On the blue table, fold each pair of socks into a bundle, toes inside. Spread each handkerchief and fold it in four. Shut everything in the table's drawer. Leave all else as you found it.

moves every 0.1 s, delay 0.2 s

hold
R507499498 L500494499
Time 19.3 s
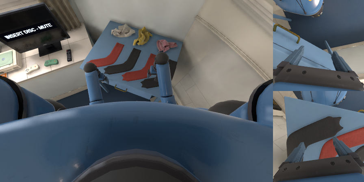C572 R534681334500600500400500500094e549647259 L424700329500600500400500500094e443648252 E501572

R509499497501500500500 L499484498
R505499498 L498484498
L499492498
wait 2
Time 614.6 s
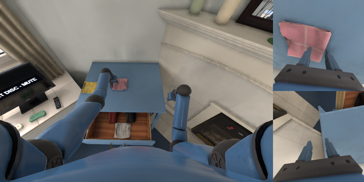C557 R566679343500596527400500499044e555653254 L444701401510595529401511499047e441624307 E500556

hold
hold
L500500500
L501501500
L501502501499500500494
L502502501
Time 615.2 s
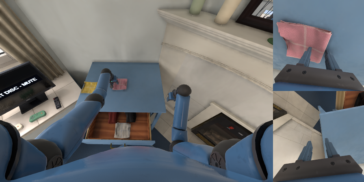C557 R566679343500596527400500499044e555653254 L444702402510595530401511499047e441623308 E500556

L503503501500500500489
L504502501
L505502500500500499490
L504502500
L503502500500501499495
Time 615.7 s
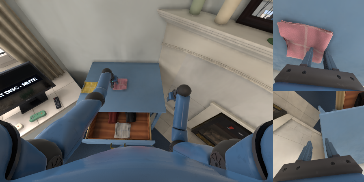C557 R567679343500596527400500499044e555653254 L445702402510595529401511499030e442621309 E500556

L504501500
L504501500500500499494
L504502500
L503501500501500500495
L504501500
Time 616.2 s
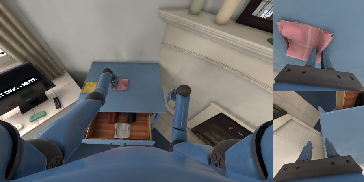C557 R567679343500596527400500499044e555653254 L446702402510595529401511499020e442621309 E500556

L503501500500500500493
L505501500500500499492
L504501500500500499495
L502502500500500500495
L500502500500500500495
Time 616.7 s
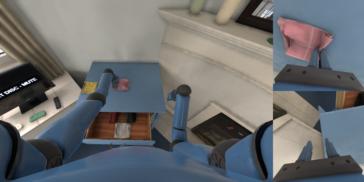C557 R566679343500596527400500499044e555653254 L448702402511595529401511499009e443622309 E500556

hold
L500503500
hold
hold
hold
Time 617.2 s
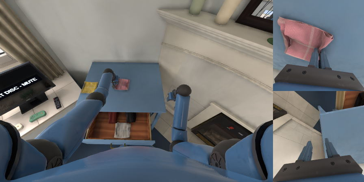C557 R566679343500596527400500499044e555653254 L448702402511595529401512500009e443621309 E500556

L498498500500499499500
L496495499500498499500
L493492499500498498500
L492491498499497498500
L491491497499493498500
L490492496500489498500
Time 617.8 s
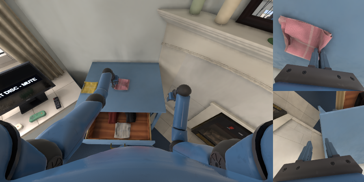C557 R566679343500596527400500499044e555653254 L447701402512595530401513497009e442623307 E500556

L487494495500486499500
L485495495500484499500
L484496495500484499500
L483497494499486500500
L484497494499486500500
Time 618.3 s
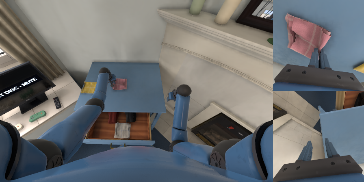C557 R566679343500596527400500499044e555653254 L441697400509595531404517476009e441628302 E500556

L486497495500486499500
L488498494500485499500
L489499493500484499500
L491499493500485499500
L492499491500486499500
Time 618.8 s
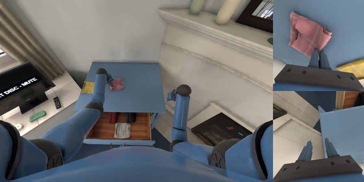C557 R567679343500596527400500499044e555653254 L433695396501595532415517451009e439632298 E500556

L492499490500486499500
L493499489500486499500
L493500488500486499500
L494499488500486499500
L494500486500485499500
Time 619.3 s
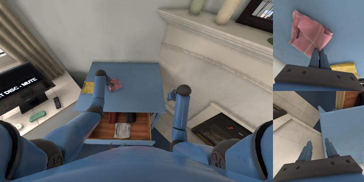C557 R566679343500596527400500499044e555653254 L428695391494595531432519429008e439636294 E500556

L494499486500484499500
L494500484500485498500
L494499482500485498500
L495500478500485499500
L496500476500485499500
